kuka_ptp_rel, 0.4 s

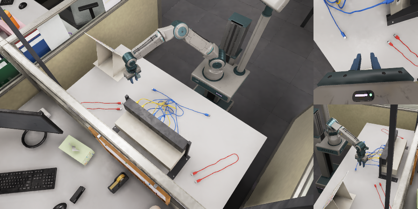R joints 60 43 40 73 -27 73 -98, 541 -365 189, 0 0 -100, 98 -20 0, 28. Torso joints 498. Base. Camera 1088 348 1431, -35 -33 -88, -63 77 -4

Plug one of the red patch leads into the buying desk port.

PTP_REL {A1 -4.57, A2 8.22, A3 0.07, A4 -9.45, A5 -6.36, A6 -0.03, A7 -13.97}
